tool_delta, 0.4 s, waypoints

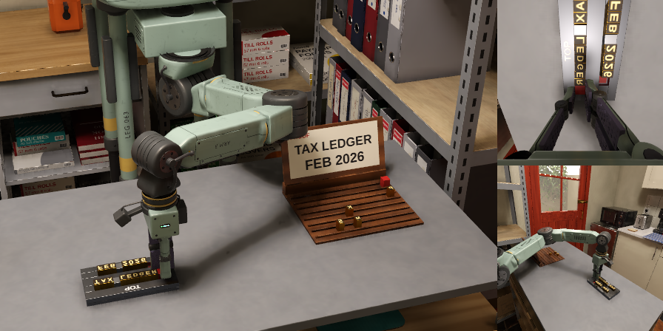R -161 956 1231, 0 100 -1, -29 1 96, 16. Base. Camera 998, 0 51 86, 100 0 0

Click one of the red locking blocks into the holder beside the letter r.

R500500512500500500494
